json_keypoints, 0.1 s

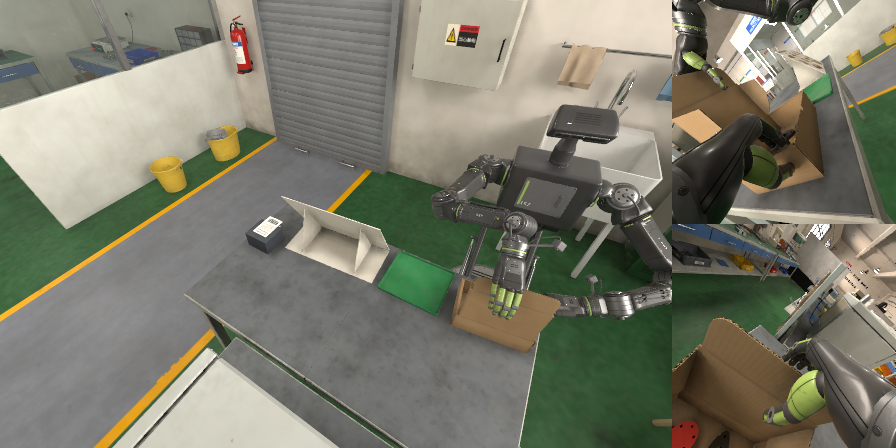R 635 -61 1045, 18 3 -98, 98 12 18, 78, tips 15 0 125, 21 93 125, 4 93 126, -13 94 122, -27 93 108. L 477 65 860, 14 -45 -88, -26 84 -47, 7, tips 14 -33 124, 23 -53 125, 5 -57 125, -10 -42 56, -22 -42 51. Base. Camera 1277 -226 1825, -63 -37 -69, -48 88 -3
{"right": {"points": [613.5, -64.7, 1162.6, 587.3, -66.5, 1035.8, 682.7, -54.6, 1053.6], "thumb": [15.2, 0.4, 124.8], "index": [21.2, 93.1, 125.3], "middle": [3.7, 93.2, 125.6], "ring": [-12.5, 93.8, 121.9], "little": [-27.4, 93.2, 107.8]}, "left": {"points": [460.4, 119.2, 966.3, 473.8, 76.7, 854.0, 480.8, 53.7, 866.9], "thumb": [13.7, -32.7, 124.1], "index": [23.2, -53.0, 125.0], "middle": [4.6, -56.9, 125.1], "ring": [-9.9, -42.4, 56.1], "little": [-21.9, -41.7, 50.6]}, "base": [0.0, 0.0, 0.000]}

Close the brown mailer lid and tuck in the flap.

{"right": {"points": [616.3, -64.0, 1153.5, 588.3, -66.0, 1027.1, 683.7, -54.2, 1043.4], "thumb": [15.3, 0.5, 124.8], "index": [21.2, 93.2, 125.3], "middle": [3.8, 93.4, 125.6], "ring": [-12.5, 94.0, 121.9], "little": [-27.7, 94.7, 107.6]}, "left": {"points": [460.3, 119.6, 966.4, 474.8, 73.6, 856.0, 480.0, 56.8, 865.5], "thumb": [18.1, -51.8, 117.9], "index": [22.1, -48.1, 123.2], "middle": [4.9, -42.8, 117.2], "ring": [-10.0, -42.6, 56.0], "little": [-21.2, -40.9, 51.3]}}
